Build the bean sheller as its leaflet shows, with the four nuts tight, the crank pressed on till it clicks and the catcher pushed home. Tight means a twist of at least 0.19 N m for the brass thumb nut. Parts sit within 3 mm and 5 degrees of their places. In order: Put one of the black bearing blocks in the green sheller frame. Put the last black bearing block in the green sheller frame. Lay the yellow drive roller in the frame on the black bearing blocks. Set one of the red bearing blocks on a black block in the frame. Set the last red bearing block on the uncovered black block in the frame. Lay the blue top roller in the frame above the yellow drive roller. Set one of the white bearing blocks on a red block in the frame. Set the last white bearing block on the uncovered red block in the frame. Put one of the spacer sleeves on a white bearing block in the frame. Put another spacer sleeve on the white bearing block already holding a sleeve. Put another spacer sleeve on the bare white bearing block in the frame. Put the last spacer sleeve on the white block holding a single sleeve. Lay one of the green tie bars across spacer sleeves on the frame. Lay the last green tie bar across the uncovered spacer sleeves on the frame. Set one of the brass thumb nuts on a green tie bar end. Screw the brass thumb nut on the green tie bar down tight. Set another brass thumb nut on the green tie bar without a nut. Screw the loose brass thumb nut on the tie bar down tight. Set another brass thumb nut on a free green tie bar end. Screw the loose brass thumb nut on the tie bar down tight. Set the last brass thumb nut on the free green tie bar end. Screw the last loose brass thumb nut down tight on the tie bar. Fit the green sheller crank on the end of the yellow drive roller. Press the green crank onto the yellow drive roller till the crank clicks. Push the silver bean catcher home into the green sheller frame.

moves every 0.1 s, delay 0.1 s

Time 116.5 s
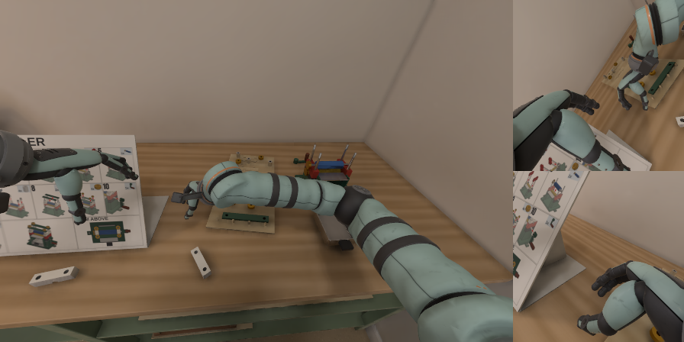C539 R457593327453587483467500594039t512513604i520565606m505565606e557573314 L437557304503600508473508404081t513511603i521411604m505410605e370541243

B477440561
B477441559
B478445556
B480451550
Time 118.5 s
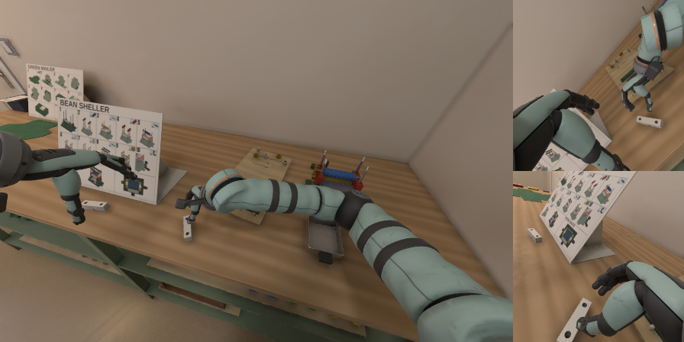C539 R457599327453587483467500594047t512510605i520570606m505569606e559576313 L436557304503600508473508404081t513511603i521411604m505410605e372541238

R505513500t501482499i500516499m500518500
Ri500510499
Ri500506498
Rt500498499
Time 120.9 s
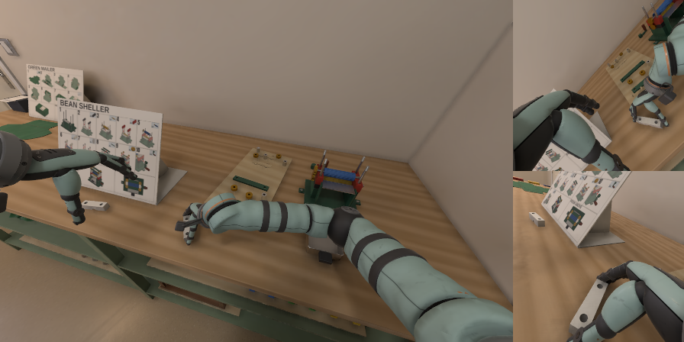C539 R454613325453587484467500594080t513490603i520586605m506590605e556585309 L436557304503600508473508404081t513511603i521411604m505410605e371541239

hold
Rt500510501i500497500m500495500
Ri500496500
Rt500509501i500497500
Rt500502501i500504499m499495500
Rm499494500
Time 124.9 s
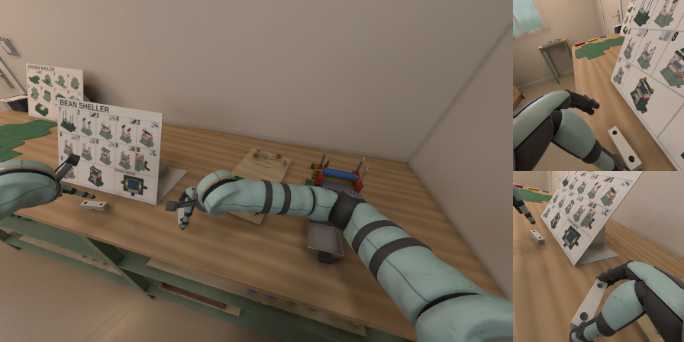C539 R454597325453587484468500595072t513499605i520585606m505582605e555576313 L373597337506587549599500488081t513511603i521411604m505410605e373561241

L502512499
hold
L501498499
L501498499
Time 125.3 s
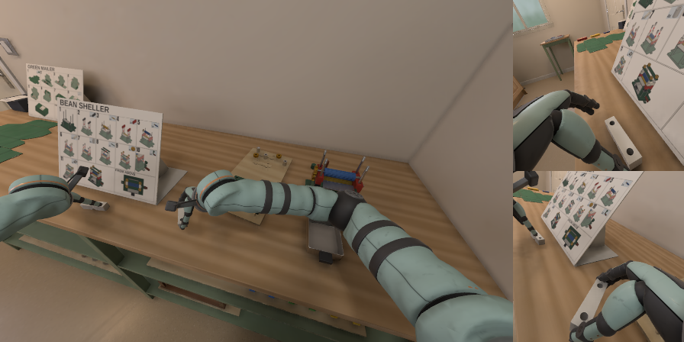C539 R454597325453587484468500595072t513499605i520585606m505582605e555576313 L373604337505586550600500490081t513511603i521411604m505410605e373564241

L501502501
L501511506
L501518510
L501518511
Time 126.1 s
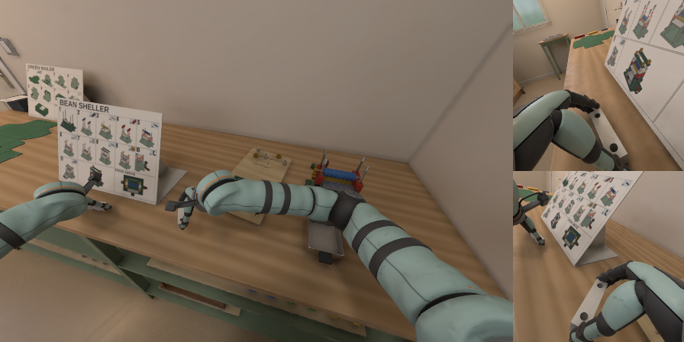C539 R454597325453587484468500595072t513499605i520585606m505582605e555576313 L373613342505587550600500490081t513511603i521411604m505410605e376570245

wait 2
Lt500498500i499504501m500503500
Lt500495501i499509501m500506500
Lt500494501
Lt500491501i500506500m499506501
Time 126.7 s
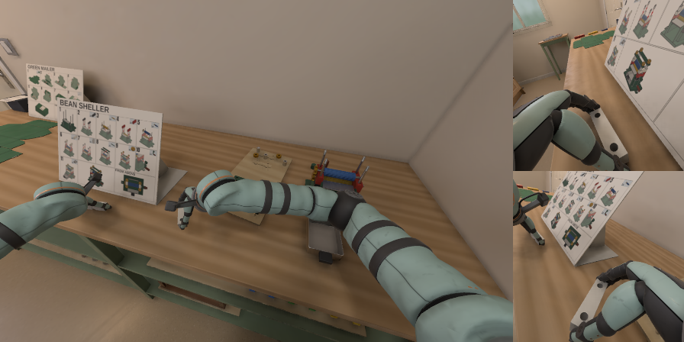C539 R454597325453587484468500595072t513499605i520585606m505582605e555576313 L373613342505587550600500490081t513509604i520415605m506411605e377570245

Lt500497501i500501500m499506501
Lm499506500
hold
Lm499505500
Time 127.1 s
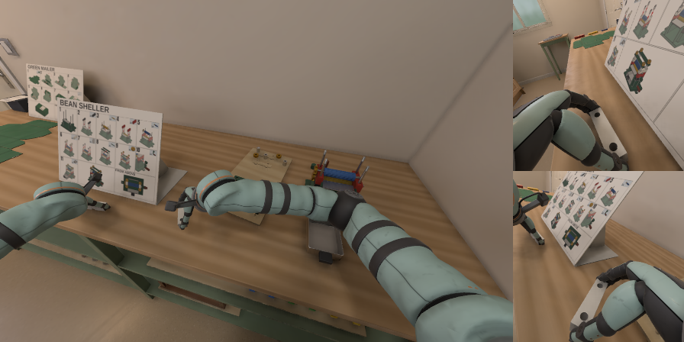C539 R454597325453587484468500595072t513499605i520585606m505582605e555576313 L373613342505587550600500490075t513505604i520418605m506416605e377570245

Li500502501m500501501
Lt500491502i500506501m500505501
Lt500483502i500509501m500508500
Lt500479502i500511501m499510500
R501498500 L502498500m499510500
R504490506500499501500 L502490500t500483501i499511501m499510500
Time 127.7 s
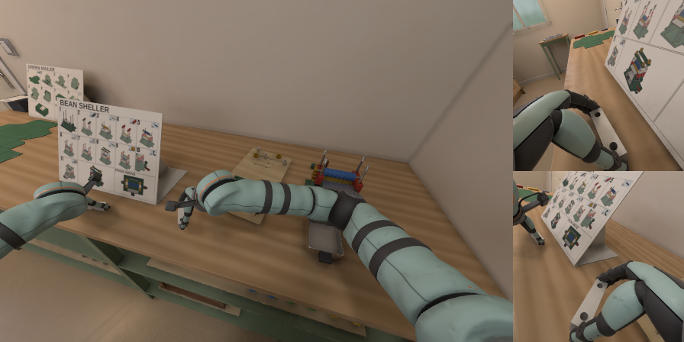C539 R454597325453587484468500595072t513499605i520585606m505582605e555576313 L373613342505587550600500490071t513502605i520419605m506419605e376570245

R508479513500498501500 L501478500
R511469519500497500500 L501463497499501501500t501483501
R513462524500497500500 L501451494498503501500
R514459527500497500500 L501450486496507502500e491472491
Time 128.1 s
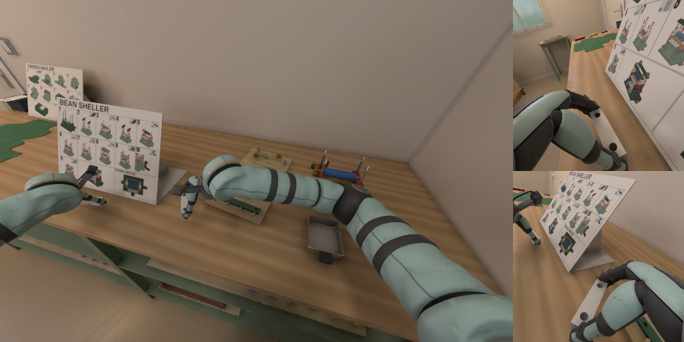C539 R456590330453587482465500594072t513499605i520585606m505582605e558571315 L373605342505587549599500490071t513503605i520420605m505419605e376566245

R514460527500497500500 L500454477493512504500
R515463530500496500500 L500457472491516505500
R517467534500496500500 L500458471491517505500
R519474537501497501500 L501459471491516505500
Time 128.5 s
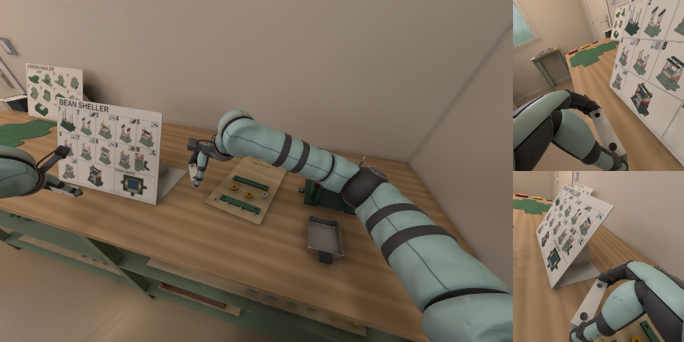C539 R462573343454587480460501592072t513499605i520585606m505582605e561560317 L373585333507591540596504473071t513503605i520419605m505419605e371554237

R520480540501497501500 L501460470491516505500
R521486542500497500500 L501464468491517506500
R521490542500497500500 L501468467491517506500
R519493537501497500500 L500473463492516506500
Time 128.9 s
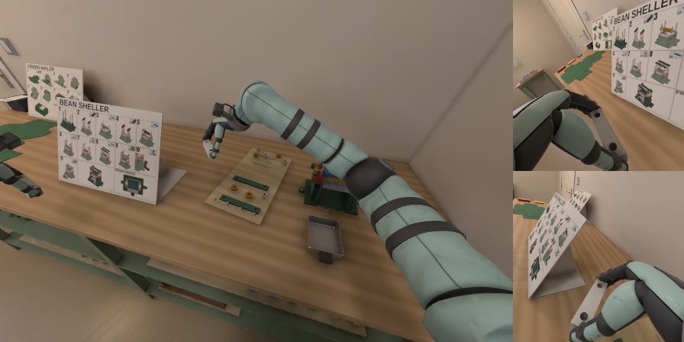C539 R470564361455586477455501589072t513499605i520585606m505582605e561555317 L372569320508596526586507450071t513503605i520419605m505419605e368542225

R516496530501498500500t501519500i498492502m501489500 L501478460492516507500
R510497517 L501483456492517508500
R504498505 L501488454493517508500
L501491457495514507500
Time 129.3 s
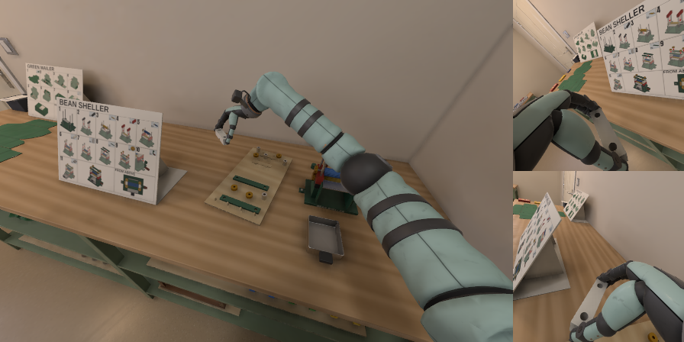C539 R476562374456586475452500588072t513499605i519585606m506582605e558553317 L372560303502599513570508429071t513503605i520419605m505419605e370529207

L501493464496512505500
L501495478497508503500
hold
L500499499499500500500
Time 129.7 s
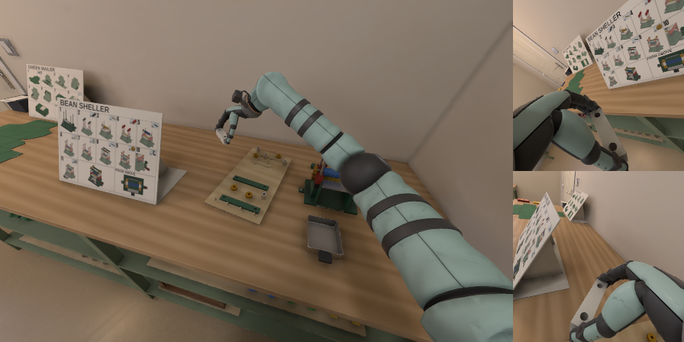C539 R476562375456586476452500588072t513499605i519585606m506582605e557553318 L372558289495600508556510418071t513503605i520419605m505419605e380515191

hold
hold
hold
R502497498 L502497498
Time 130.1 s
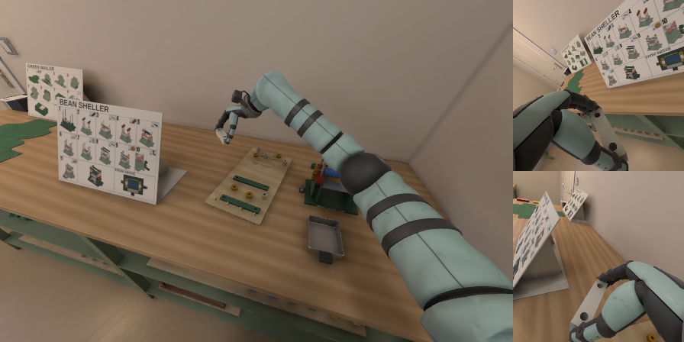C539 R476563375456587476452500588072t513499605i519585606m506582605e558553318 L372558288495600507556509417071t513503605i520419605m505419605e380515190

R502497497
L502498499
hold
hold
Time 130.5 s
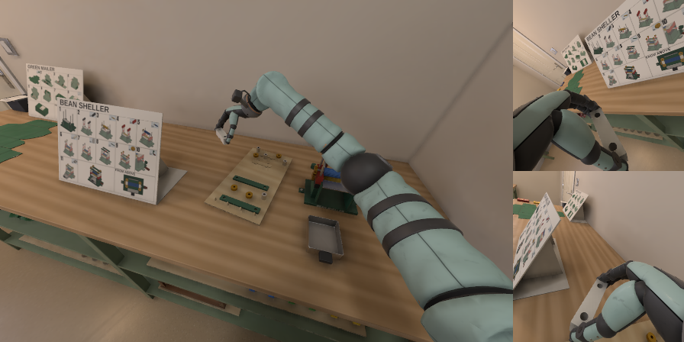C539 R476562374456587476452500588072t513499605i519585606m506582605e558553318 L372558288495600507556509418071t513503605i520419605m505419605e380515191

hold
B500500495
Rt499519501i500492502 B501501486
B502503474
B503504462
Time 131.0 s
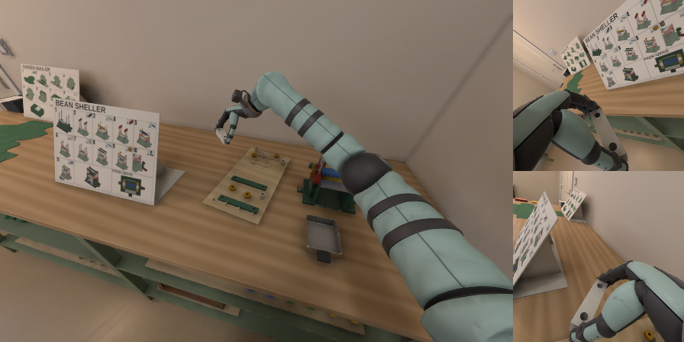C539 R476562374456587476452500588072t513499605i519585606m506582605e558553318 L372558288495600507556509418071t513503605i520419605m505419605e380515191

B504505452
Rt501520500 B505506443
B506507436
B506507430
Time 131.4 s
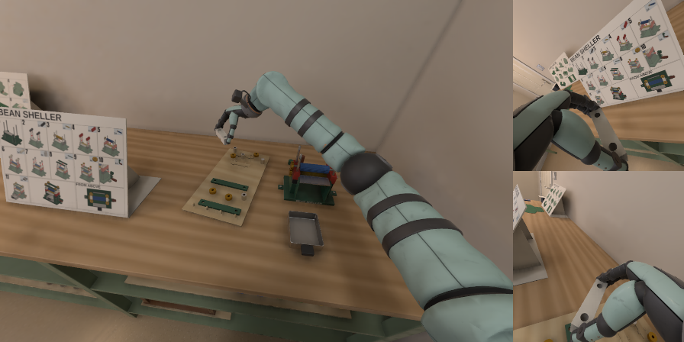C539 R476562374456587476452500588072t512498605i520584606m506582605e558553318 L372558288495600507556509418071t513503605i520419605m505419605e380515191

B506507426
B507508423
Rt502520501m500489500 B507508423
B507507425
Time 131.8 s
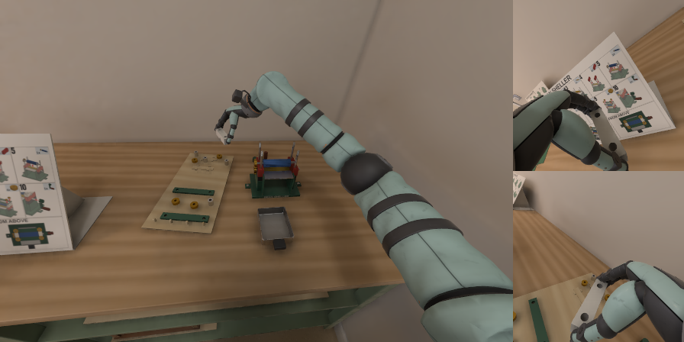C539 R476562374456586476452500588072t512499604i520584606m506582605e558553318 L372558288495600507556509418071t513503605i520419605m505419605e380515191

B506507429
B505507434
B505506441
B504505451
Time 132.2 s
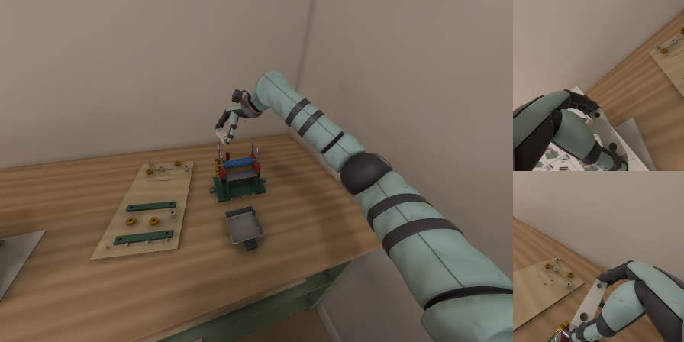C539 R477562374456586476452500588072t513498605i520584606m506582605e558553317 L372558288495600507556508418071t513503605i520419605m505419605e380515190

B503504461
B503503471
B502502483
hold
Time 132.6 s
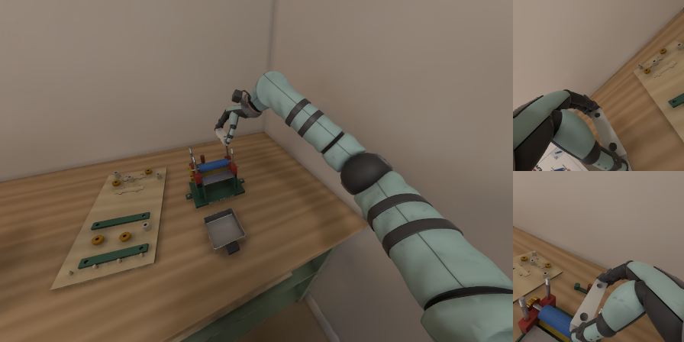C539 R476562374456586476452500588072t513498605i520584606m506582605e558553318 L372558288495600507556509418071t513503605i520419605m505419605e380515190

hold
hold
hold
Rt502520500
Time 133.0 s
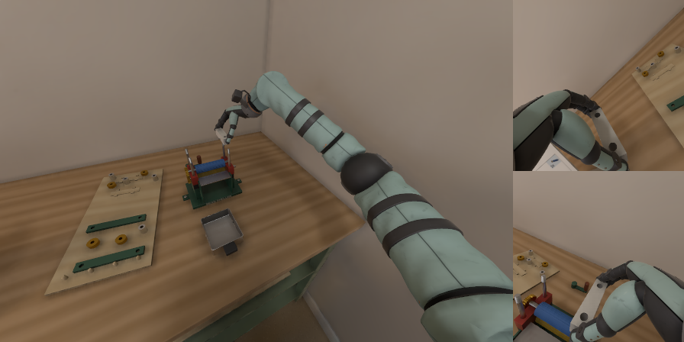C539 R476562374456587476452500588072t513498605i520584606m506582605e558553318 L372558288495600507556509418071t513503605i520419605m505419605e380515190

hold
hold
hold
R505501500
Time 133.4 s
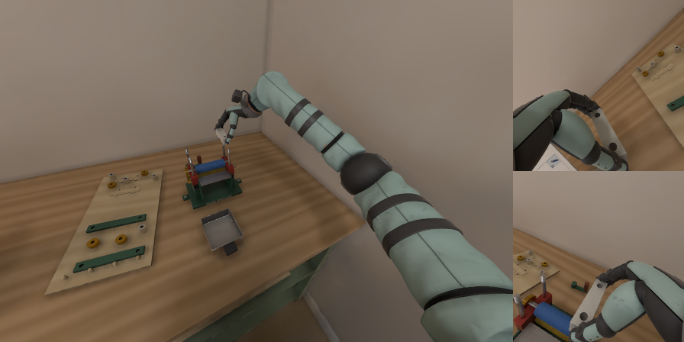C539 R476562374456587476452500588072t514499605i520584606m506582605e558553318 L372558288495600507556509418071t513503605i520419605m505419605e380515190

R507503501500501500500
R505502501
R503500500
hold
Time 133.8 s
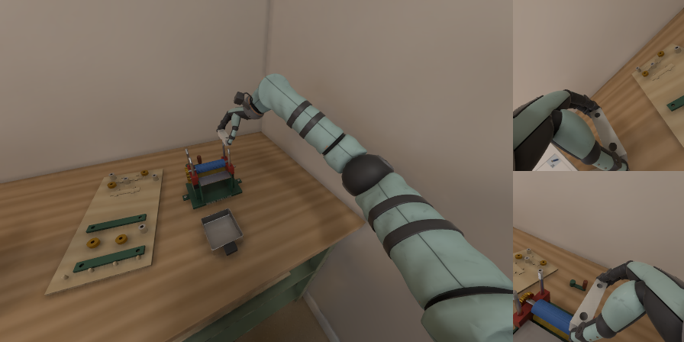C539 R478563375456587476453500588072t514499604i520584606m506582605e559553318 L372558288495600507556509418071t513503605i520419605m505419605e380515191

hold
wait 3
R501499500
hold
hold
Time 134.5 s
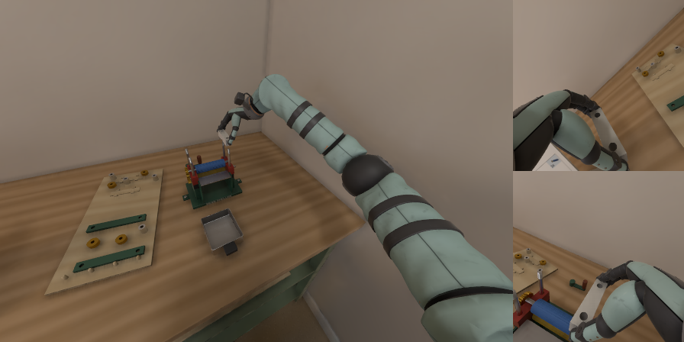C539 R478564375456587476453500588072t514499604i520584606m506582605e559554318 L372558288495600507556509418071t513503605i520419605m505419605e380515191

hold
R502499498501499502500
R503501498501499503500
R503506498
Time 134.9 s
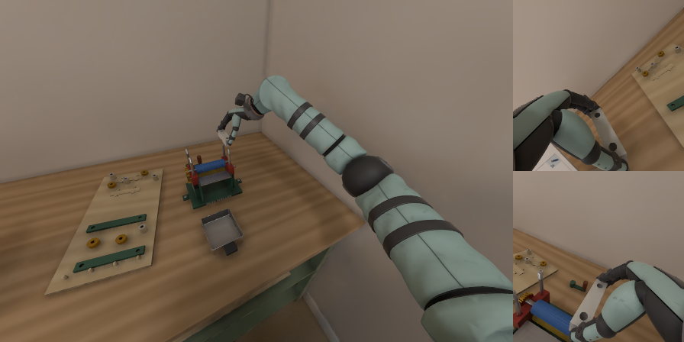C539 R478564375455586477452499588072t514499604i520584606m506582605e559554318 L372558288495600507556509418071t513503605i520419605m505419605e380515191

R502509499t500520500i499493501
R501509499
R501507499
R501503499
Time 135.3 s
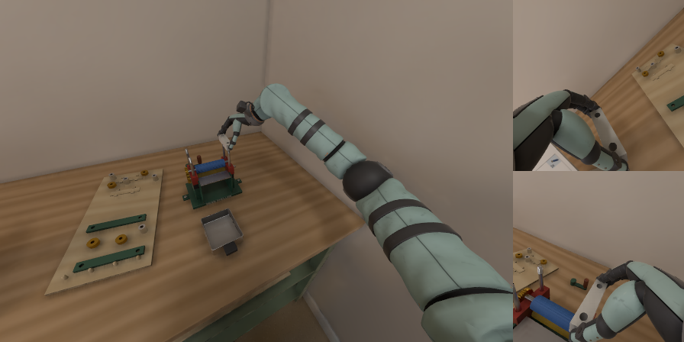C539 R478568375454586477452498588072t513498604i520584606m506581606e561557317 L372558288495600507556509418071t513503605i520419605m505419605e380515190

hold
hold
R502501499500500502500
R502504499500500503500
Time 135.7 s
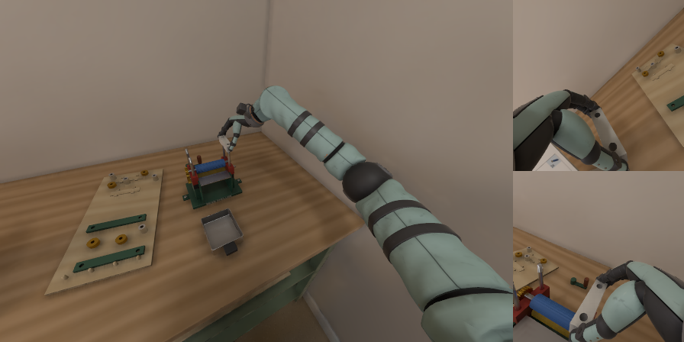C539 R478569375454585477452498588072t513498604i520584606m506581606e561558317 L372558288495600507556509418071t513503605i520419605m505419605e380515191

R502506499
R502505499
R501505499
R501504499
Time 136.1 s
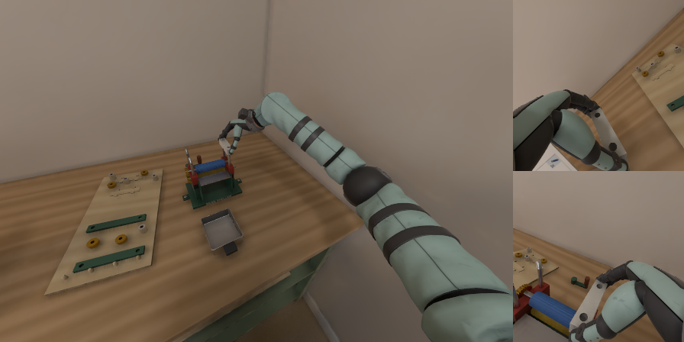C539 R478572375452584477452497588072t513498604i520584606m506581606e562560317 L372558288495600507556509418071t513503605i520419605m505419605e380515190

R501502499
hold
hold
hold
R502509499
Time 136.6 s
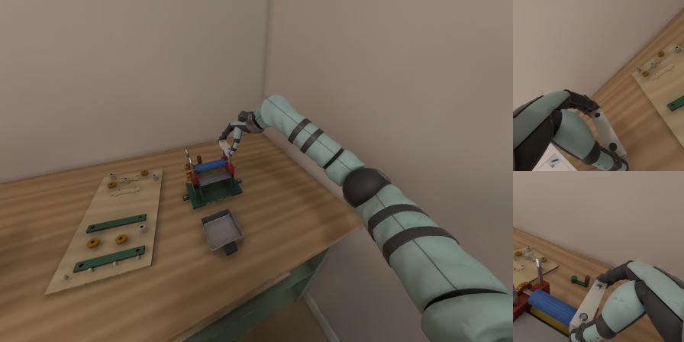C539 R478573375452584477452497588072t513498604i520584606m506581606e562561317 L372558288495600507556509418071t513503605i520419605m505419605e380515191

R503518500500501501500
R502519500
R502516499
R502514499
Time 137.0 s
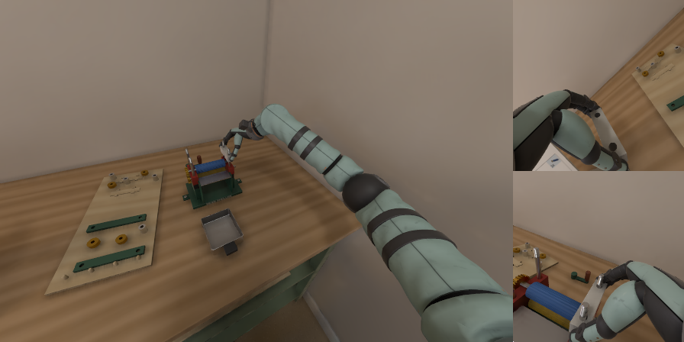C539 R478580375451584477453497588072t513498604i520584606m506581606e563565316 L372558288495600507556509418071t513503605i520419605m505419605e380515191

R501512499
R501506499
hold
hold
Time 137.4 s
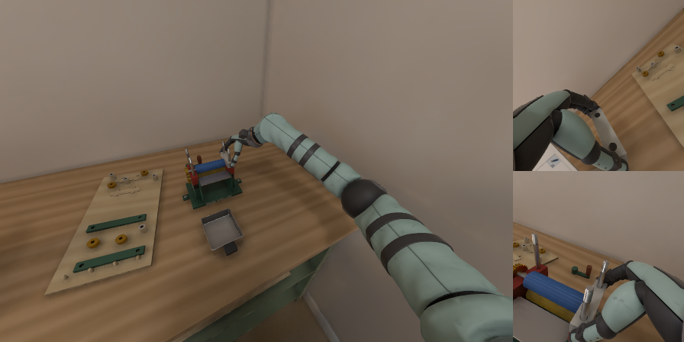C539 R478585375451584477453497588072t513498604i520584606m506581606e563568315 L372558288495600507556509418071t513503605i520419605m505419605e380515191

Rt500511501i500497501m500495500
Rt499500500i500501500m500499500
Rt500499500m500501500
Rt500499500i500501499m500502500
Rt500499500m500502500
Rt500498500m500503500
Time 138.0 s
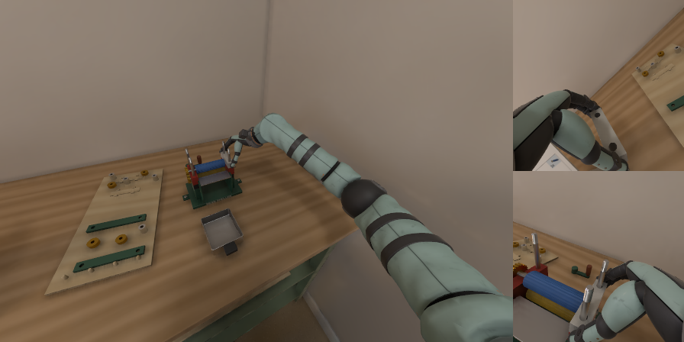C539 R478585375451584477453497588076t513495604i520585606m506583606e563568315 L372558288495600507556509418071t513503605i520419605m505419605e380515191

Rt500493499i500503499m500506500
Ri500505499
Rt500496499i500506498
Rt499500500
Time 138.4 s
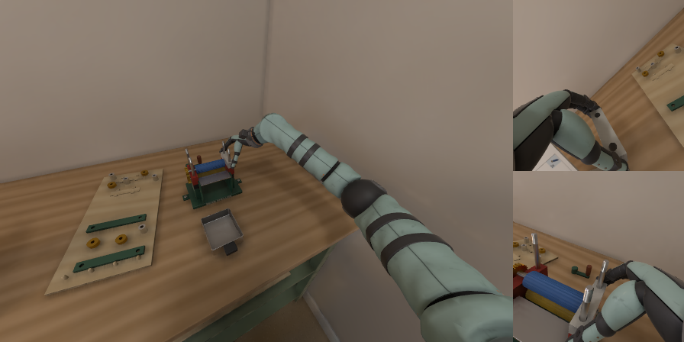C539 R478585375451584477453497588080t513489603i520585606m506588606e563568315 L372558288495600507556509418071t513503605i520419605m505419605e380515191

Ri500502499
Rt500501500
hold
hold
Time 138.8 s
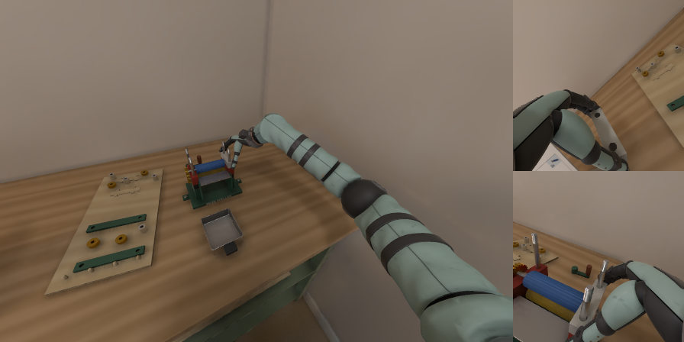C539 R478585375451584477453497588080t513489603i520589604m506589606e563568315 L372558288495600507556509418071t513503605i520419605m505419605e380515191

Lt500481502i499510501m501509500
hold
hold
hold
R504493500 L507498504501500499500
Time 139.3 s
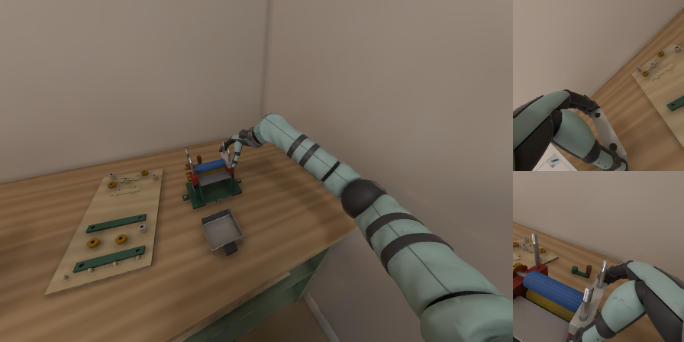C539 R478585375451584477453497588080t513490603i520590604m506589606e563568315 L372558288495600507556509418071t512503605i520420605m506419605e380515191

R509484502 L517499514501501497500
R511472504 L526500523502502496500
R508461503 L533501530503502494500
R505458501 L536501533503502493500
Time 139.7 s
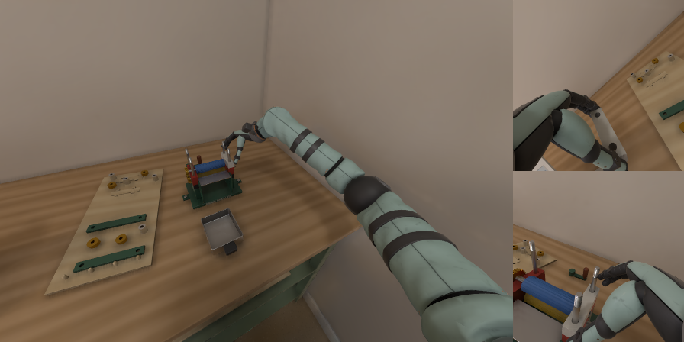C539 R481579377451584477453497588080t513490603i520590604m506589606e564565316 L379558294499600509555508417071t512503605i520419605m506419605e375520197

R503461500 L537501533503502493500
R501472499 L538500533503502494500
R501487498 L538500533503502494500
R502496498 L538501533503502493500
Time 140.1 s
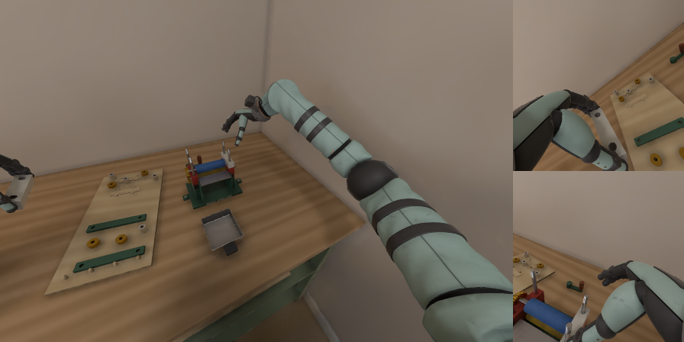C539 R482564377451584477453497588080t513489603i520590604m506589606e563556317 L395559309510599513553506416072t512503605i520419605m506419605e368537220

L539501533504502493500
L538500534504502493500
L537501533503502493500
L537501533503502493500t502481501i499511501m499510499
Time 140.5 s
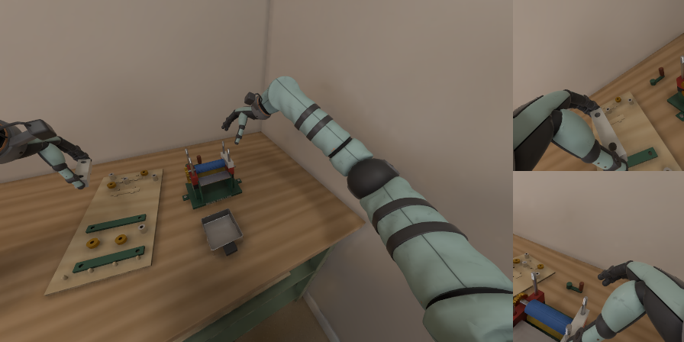C539 R482563377451584477453497588080t513489603i520590604m506589606e563555317 L411560324520597516552504414072t512503605i520419605m506419605e372545241

L537501533504502493500
L537501533504502493500
L537501533503502493500
L537501533503502493500
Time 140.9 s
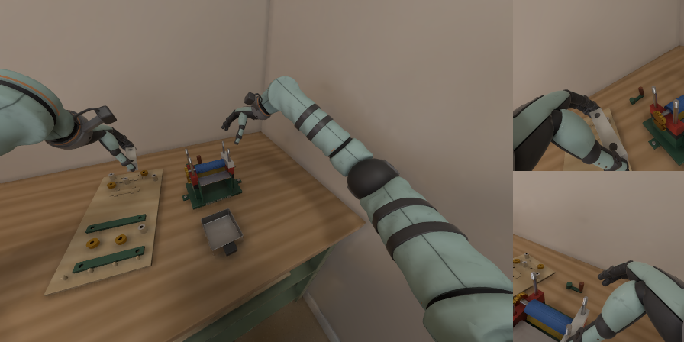C539 R482563377451584477453497588080t513489603i520590604m506589606e563556317 L428561339531593519549502413071t513503605i519420605m506420605e381549257

L536502534504502493500
L534501532504502493500
L530501528503502494500t500481502m500509500
L522502520502501496500
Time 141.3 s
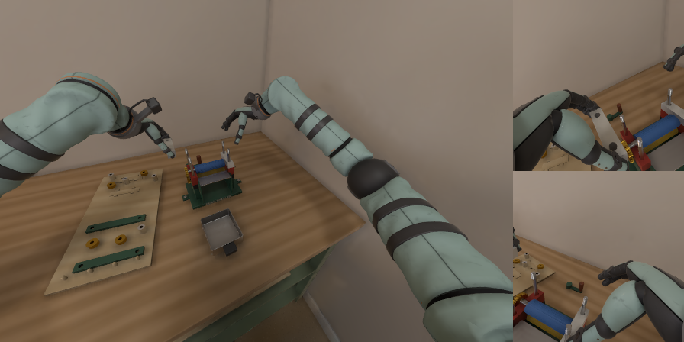C539 R482563377451584477453497588080t513489603i520590604m506589606e563556317 L444562354541589521546500411071t514503605i519419605m506419605e393552271

L510504510502500498500
L502503502
L499501499501500499500
hold
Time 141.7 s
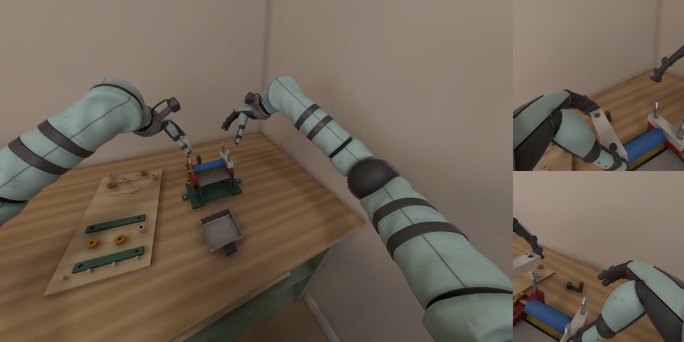C539 R482563376451584477453497588080t513489603i520590604m506589606e563556317 L451563360544587522545500411071t513503605i519420605m506419605e398554275

Lt499481501
hold
hold
hold
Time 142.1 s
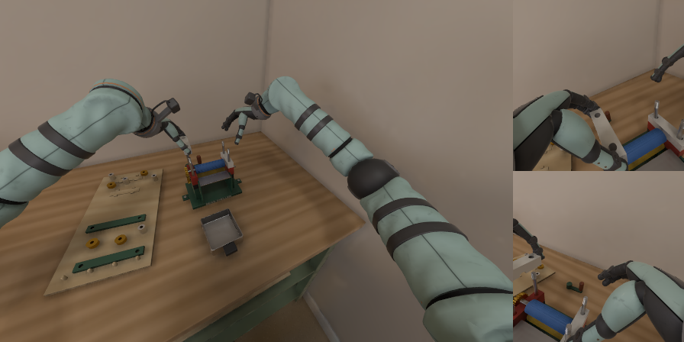C539 R482563377451584477453497588080t513489603i520590604m506589606e563556317 L450564360545587523545500411071t513503605i519420605m506419605e398555275

R499498498 L499499498
L498499499
L499499499
hold
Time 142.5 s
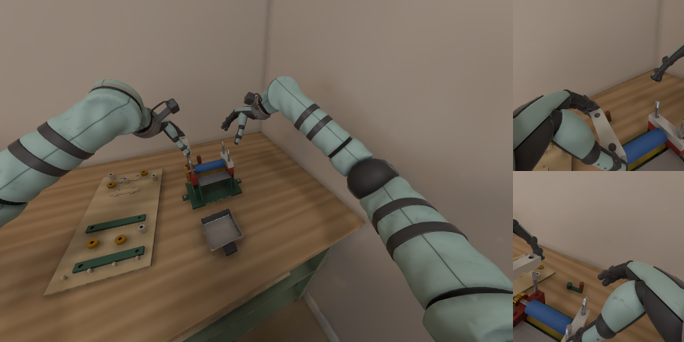C539 R482563377451584477453497588080t513489603i520590604m506589606e562555317 L450564360545587523545500411071t512503605i519420605m506419605e398555275

hold
hold
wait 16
L501499498501498500500t501481502i500510501
L501501498502497499500
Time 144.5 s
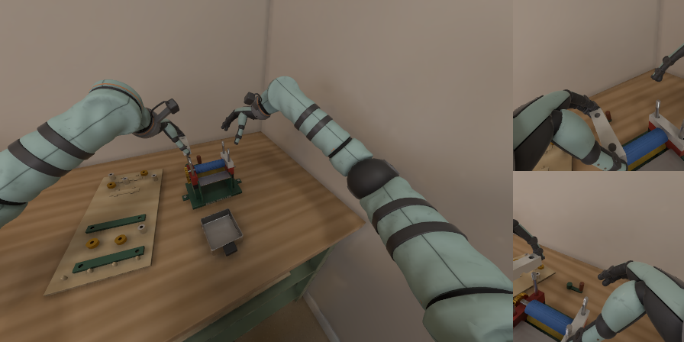C539 R482563377451584477453497588080t513489603i520590604m506589606e562555317 L450564360545587523546500411071t512503605i519420605m506419605e398555275

L501505498
L500509499
L500509499500499500500
L500507499
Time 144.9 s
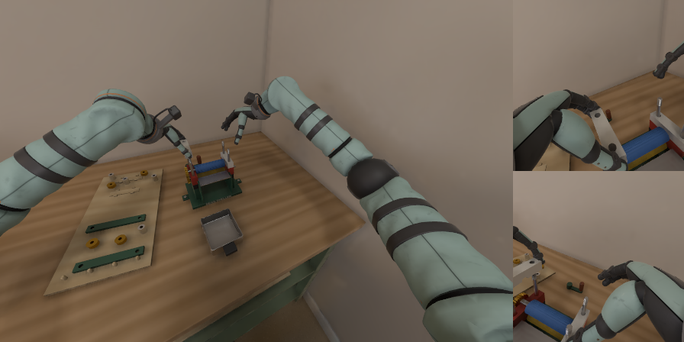C539 R482563377451584477453497588080t513489603i520590604m506589606e562555317 L450567361545586525548501412071t512503605i520420605m506419605e398557274

L501503498
hold
hold
L500498499
hold
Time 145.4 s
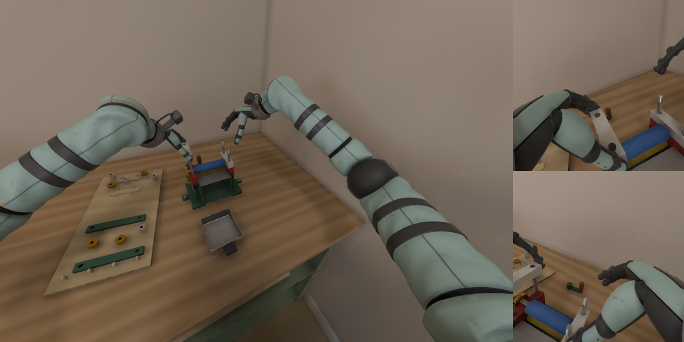C539 R482563377451584477453497588080t513489603i520590604m506589606e562555317 L450569360544586526549501413072t513503605i520419605m506419605e398558274

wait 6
Lt502481501
hold
hold
hold
